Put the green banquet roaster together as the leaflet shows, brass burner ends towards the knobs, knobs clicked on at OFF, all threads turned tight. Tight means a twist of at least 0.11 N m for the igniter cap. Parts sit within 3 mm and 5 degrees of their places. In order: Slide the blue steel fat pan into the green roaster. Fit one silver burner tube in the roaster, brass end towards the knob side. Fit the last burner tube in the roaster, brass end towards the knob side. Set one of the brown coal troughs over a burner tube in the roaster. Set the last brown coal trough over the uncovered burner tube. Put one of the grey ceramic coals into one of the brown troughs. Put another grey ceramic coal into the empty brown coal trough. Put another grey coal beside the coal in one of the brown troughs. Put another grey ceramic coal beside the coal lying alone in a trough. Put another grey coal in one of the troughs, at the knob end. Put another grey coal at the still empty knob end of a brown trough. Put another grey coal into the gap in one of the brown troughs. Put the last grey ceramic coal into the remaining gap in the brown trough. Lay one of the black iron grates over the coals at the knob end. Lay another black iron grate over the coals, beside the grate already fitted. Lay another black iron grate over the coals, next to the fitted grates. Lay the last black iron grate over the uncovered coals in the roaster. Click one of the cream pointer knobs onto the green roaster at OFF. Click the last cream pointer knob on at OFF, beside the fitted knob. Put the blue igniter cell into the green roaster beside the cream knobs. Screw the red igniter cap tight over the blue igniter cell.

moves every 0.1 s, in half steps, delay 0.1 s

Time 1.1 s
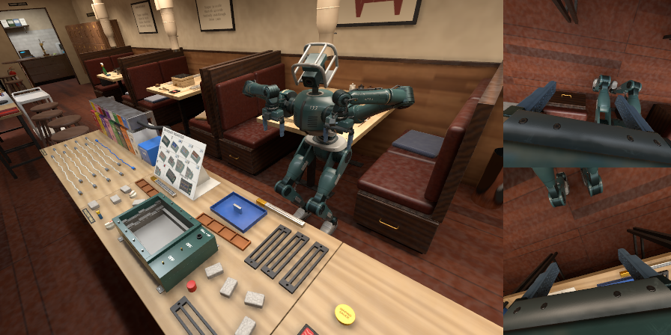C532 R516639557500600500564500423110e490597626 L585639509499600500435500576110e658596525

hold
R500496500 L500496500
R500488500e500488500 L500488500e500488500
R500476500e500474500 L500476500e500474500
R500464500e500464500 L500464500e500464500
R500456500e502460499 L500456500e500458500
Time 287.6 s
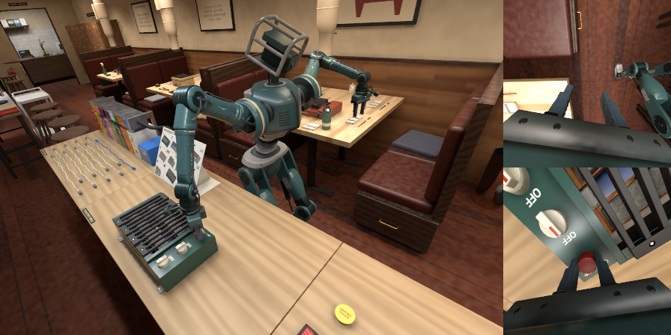C532 R431675420499600500475500597031e443555454 L649648612500600501414501449052e591571654

R495500503500616500500
R495500503500616500500
R495500503500616500500
R493500504500608500500
R492500503500568500500
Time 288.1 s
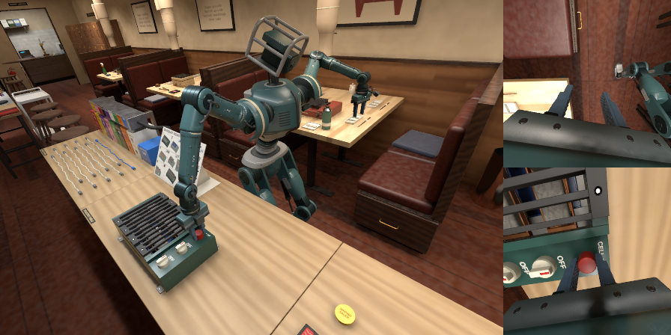C532 R431675420500600499573501568031e451554449 L649648612500600501414501449052e591571654

hold
R495500503500504500500
hold
R498500501
hold
hold
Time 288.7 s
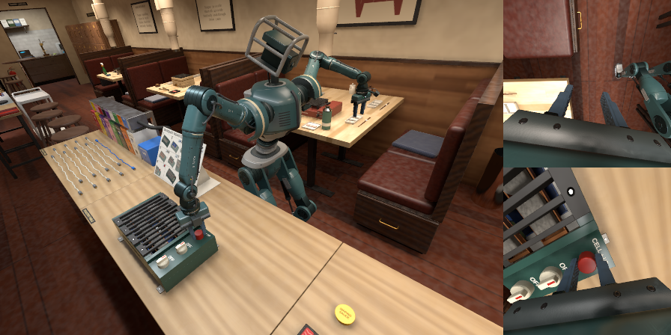C532 R431675420500600499586501552031e454554447 L649648612500600501414501449052e591571654

R498500501
R500500500500500500500
hold
hold
hold
R500500500500500500510
R500500500500500500508
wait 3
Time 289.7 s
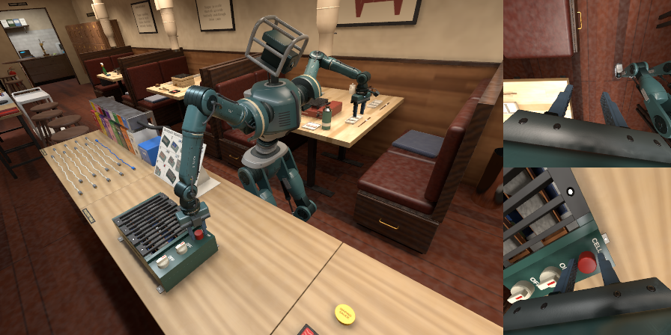C532 R431675420500600499586501551039e454554447 L649648612500600501414501449052e591571654

R498500501500470500500
R495500503500424500500
R495500503500398500500
R498500501500390500500
R500500500501390502500
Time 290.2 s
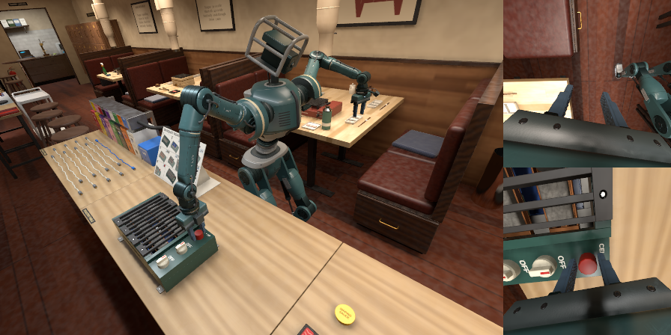C532 R430675421500600499554501584039e450554450 L649648612500600501414501449052e591571654

R502500499501390502500
R502500499500390500500
R500500500499390498500
R500500500500390500500
R500500500498390501500
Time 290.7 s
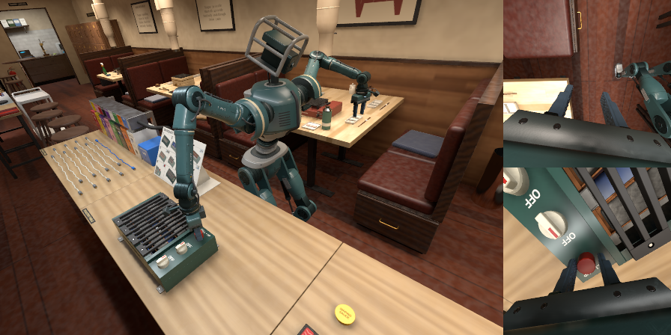C532 R430675421500600500455500590039e441555455 L649648612500600501414501449052e591571654

R500500500498390501500
R502502499500390500500
R500502500500390500500
R500500500500390500500
R500498500500390500500
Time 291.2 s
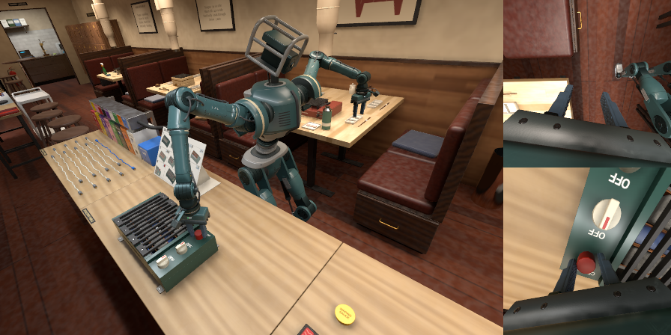C532 R430676420500600499400500508039e433558461 L649648612500600501414501449052e591571654

R502500499500388500500
R502500499500390500500
R500500500500390500500
R500500500498390501500
R500500500498390501500
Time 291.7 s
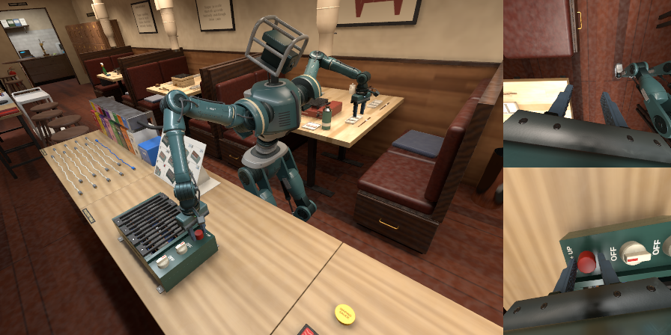C532 R430675421500600500442500419039e426562467 L649648612500600501414501449052e591571654

R500500500500418500500e482516516
R500500500502462499484
R500500500500490500500
hold
hold
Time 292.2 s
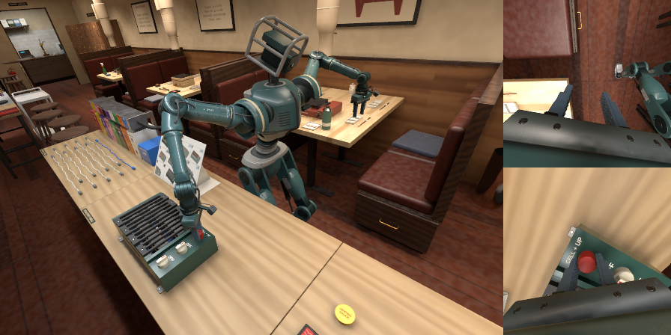C532 R430675421500600500496500400031e422565470 L649648612500600501414501449052e591571654

hold
hold
R500500500500544500500
R501500502500588500500
R500500500500606500500
R500500500500606500500
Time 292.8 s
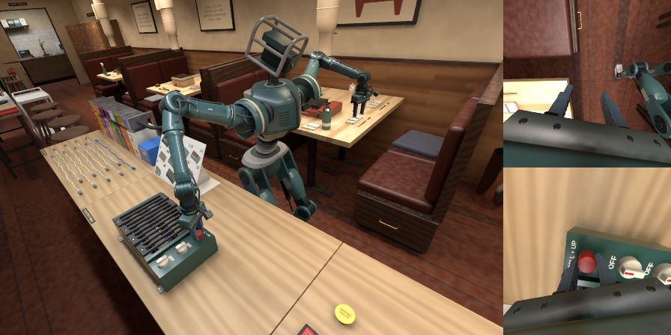C532 R430675421499600500456499410031e424563468 L649648612500600501414501449052e591571654

R500500500500606500500
R500500500500606500500
R500500500500606500500
R497500499500606500500
R497500499500608500500
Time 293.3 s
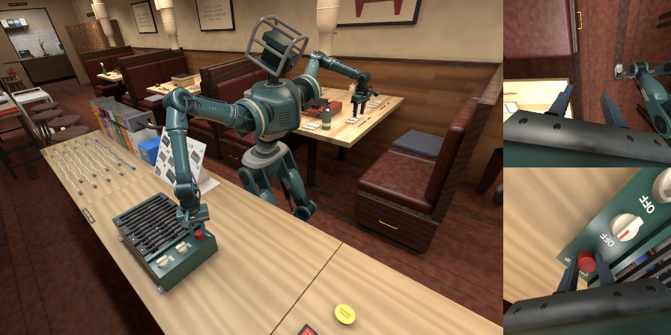C532 R431675421499600499401499487031e431559463 L649648612500600501414501449052e591571654

R497500499500606500500
R497500499500606500500
R496500500500606500500
R496500500500606500500e521494485
R494500501499606498500
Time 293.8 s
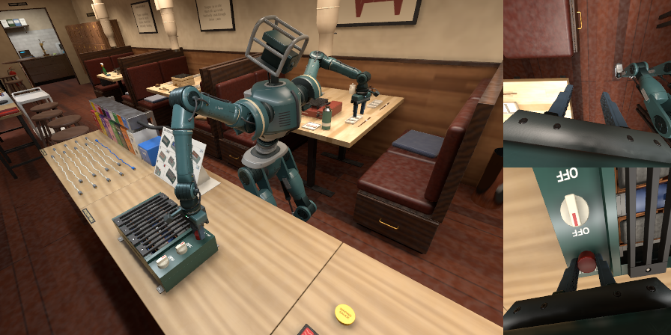C532 R431676420499600500434500575031e439556457 L649648612500600501414501449052e591571654

R494500501499606498500
R494500501500602500500
R492500503501586502500
R492500503501566502500
R492500503500556500500
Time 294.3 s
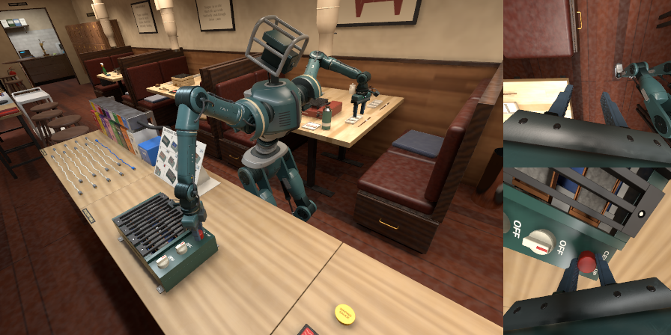C532 R431676420500600499517501599031e445555452 L649648612500600501414501449052e591571654

R492500503500550500500
R492500503501538502500
R492500503501526502500
R493500504501518502500
R492500505501516502500
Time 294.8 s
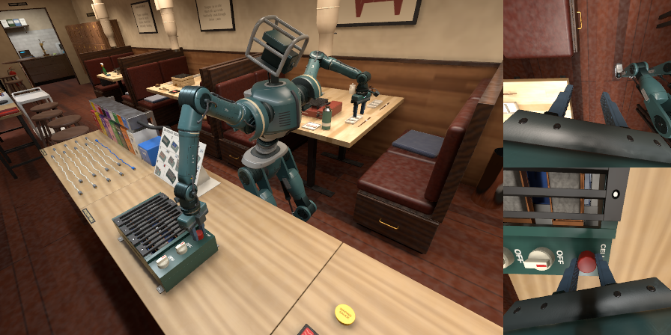C532 R431676420500600499550501586031e449554450 L649648612500600501414501449052e591571654

R492500505503518501500
R500500500500494500500
hold
hold
hold
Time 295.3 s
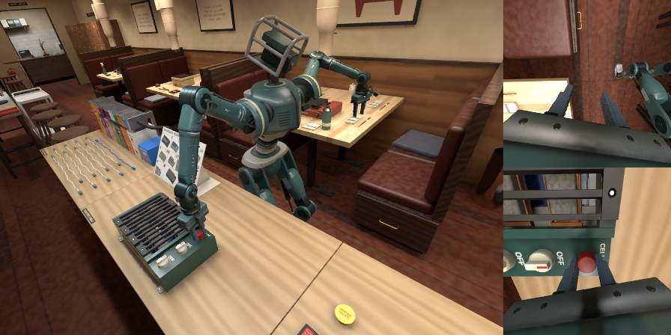C532 R431676420500600499553501585031e449554450 L649648612500600501414501449052e591571654

hold
R498500501500512500500
R498500501500522500500
R498500501500518500500
hold
hold
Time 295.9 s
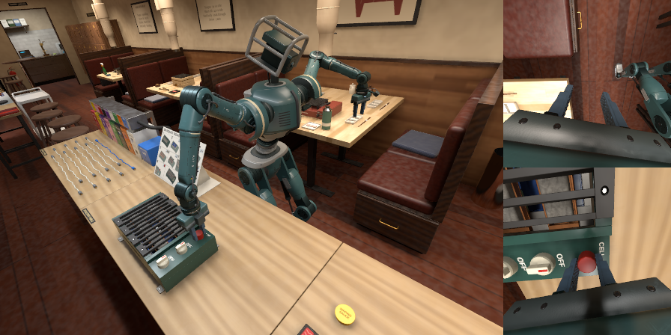C532 R431676420500600499561501579031e450554449 L649648612500600501414501449052e591571654

R500500500500502500513
hold
hold
R500498500
hold
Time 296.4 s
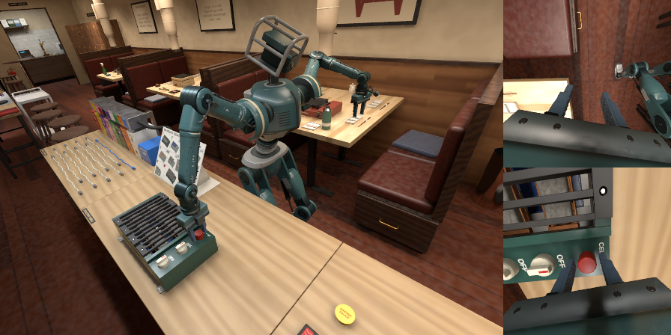C532 R431676420500600499562501579044e450554449 L649648612500600501414501449052e591571654

hold
hold
R500482500
R501458502500500500536
R504422507
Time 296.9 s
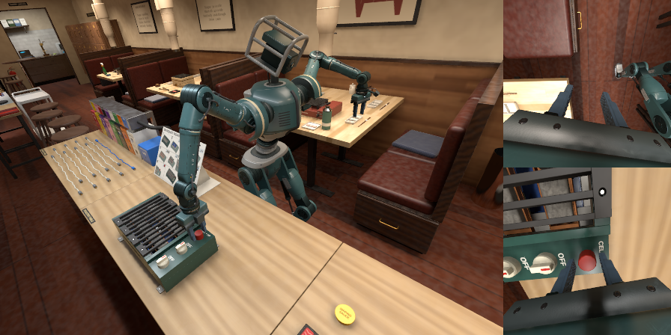C532 R431673420500600499562501579045e451553450 L649648612500600501414501449052e591571654

R506402510
R507416512
R507444512
R507458512e503472536
R510460513e473476555
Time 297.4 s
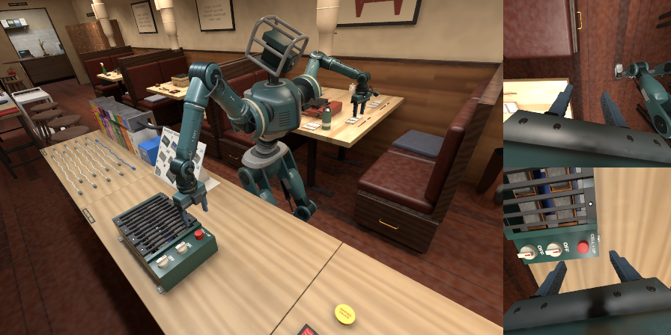C532 R433653423500600498562501579080e458539460 L649648612500600501414501449052e591571654

R512460511501500497500e430486581
R509460511e402504596
R506460510500498500500e399520596
R503468508e429522568
R499482503499500503500e463516535
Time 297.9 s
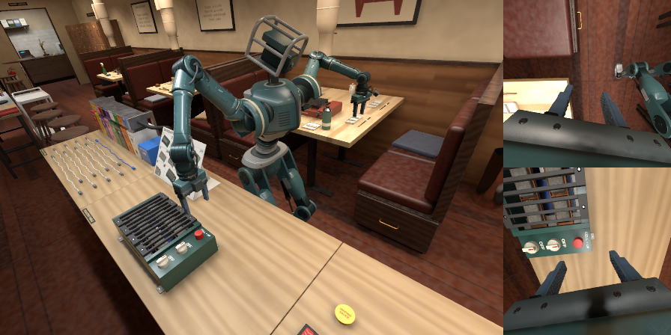C532 R435642426501600498562501579080e440537481 L649648612500600501414501449052e591571654

R500494500e485508514
hold
hold
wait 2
R502500499
hold
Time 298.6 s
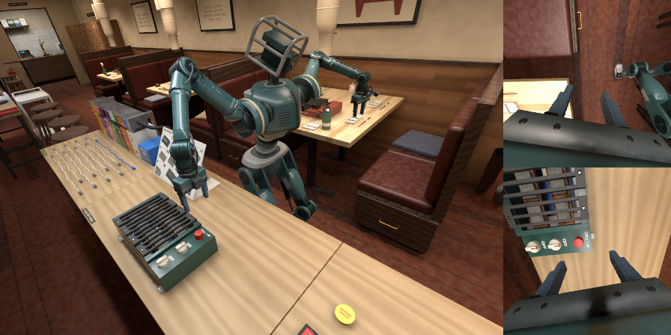C532 R435641427500600498562502579080e435539486 L649648612500600501414501449052e591571654

hold
hold
hold
hold
hold
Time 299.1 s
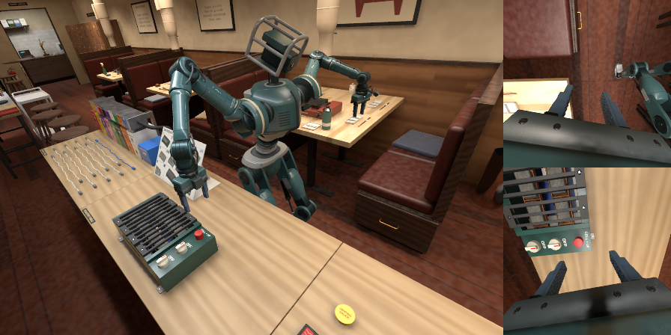C532 R435641426500600498562502579080e435539486 L649648612500600501414501449052e591571654

hold
hold
hold
hold
hold
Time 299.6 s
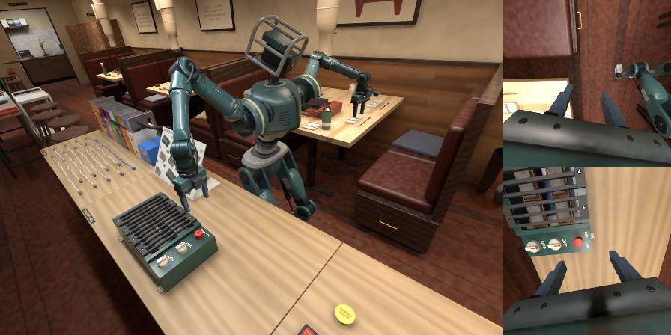C532 R435641426500600498562502579080e435539486 L649648612500600501414501449052e591571654

done
